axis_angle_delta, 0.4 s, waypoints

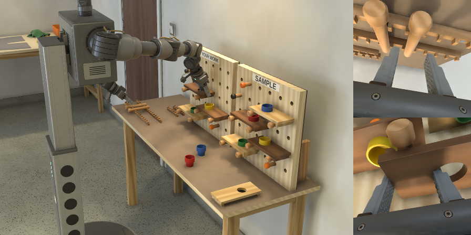R 685 65 259, 40 2 -92, -5 100 0, 54. L 419 614 67, 72 4 -69, -5 100 0, 38. Base. Camera -371 -2042 1076, 36 85 -38, 92 -39 -1

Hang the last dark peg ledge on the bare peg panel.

right position: 0.0 0.1 0.0; gripper: 7.0
left position: 3.0 0.1 -3.0
base: 0.0 0.0 0.0
